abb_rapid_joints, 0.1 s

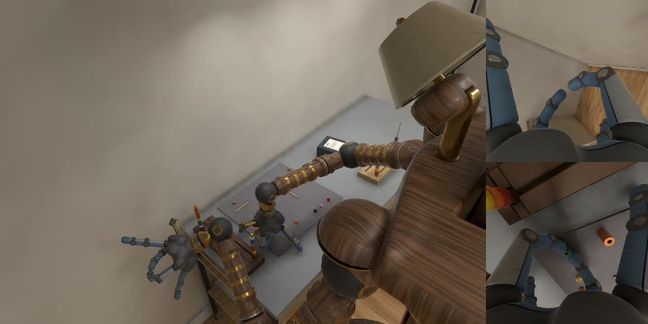R joints 26 57 -94 105 57 -95 149, 550 36 855, 0 0 -100, 35 -93 0, 12, tips 0 -16 162, 134 0 167, 0 16 162, -133 0 167. L joints 68 22 -75 123 -43 -97 127, 646 510 1065, 43 83 -36, 79 -54 -28, 12, tips 0 16 163, 144 0 159, 0 -16 163, -143 0 160. Torso joints 392. Base. Camera -98 653 2023, 60 -49 -63, -69 -72 -10
T_ROB_R: MoveAbsJ [25.5,57.5,-94.1,105.4,57.4,-94.7,148.8], vmax, fine, tool0;
T_ROB_R: g_MoveTo 11.9;
T_ROB_R: Set_thumb [0.0,-15.7,161.7];
T_ROB_R: Set_index [134.4,0.3,166.6];
T_ROB_R: Set_middle [-0.4,15.8,161.8];
T_ROB_R: Set_ring [-133.4,0.0,167.2];
T_ROB_L: MoveAbsJ [68.3,21.6,-74.6,123.0,-43.2,-97.4,126.8], vmax, fine, tool0;
T_ROB_L: g_MoveTo 12.0;
T_ROB_L: Set_thumb [0.0,16.0,162.6];
T_ROB_L: Set_index [144.0,0.2,159.5];
T_ROB_L: Set_middle [0.2,-15.6,162.6];
T_ROB_L: Set_ring [-143.1,0.0,160.2];
Set_torso [392.2];
Set_base [0.0,0.0,0.0];

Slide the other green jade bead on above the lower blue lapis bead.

T_ROB_R: MoveAbsJ [26.2,59.4,-92.3,108.1,60.0,-97.1,149.3], vmax, fine, tool0;
T_ROB_R: g_MoveTo 0.0;
T_ROB_R: Set_thumb [0.0,-12.1,158.8];
T_ROB_R: Set_index [126.4,0.3,171.6];
T_ROB_R: Set_middle [-0.4,9.0,157.8];
T_ROB_R: Set_ring [-125.4,0.0,172.2];
T_ROB_L: MoveAbsJ [68.3,21.5,-74.7,123.0,-43.2,-97.4,126.8], vmax, fine, tool0;
T_ROB_L: Set_thumb [0.0,16.1,162.6];
T_ROB_L: Set_index [146.3,0.2,157.3];
T_ROB_L: Set_middle [0.2,-15.3,162.0];
T_ROB_L: Set_ring [-146.9,0.0,156.5];
